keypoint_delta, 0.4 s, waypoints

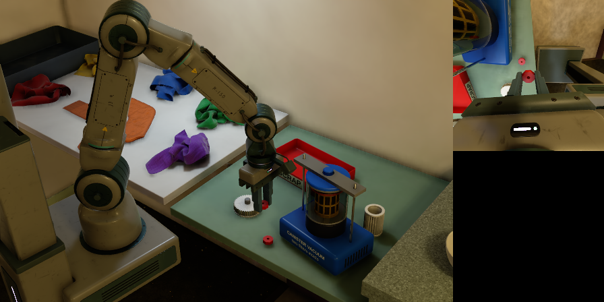R 42 862 1113, 1 100 0, -68 0 -73, 25. Base. Camera 1792, -3 54 84, 100 5 0

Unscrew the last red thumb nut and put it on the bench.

R471580540499500493497500507 B500500500
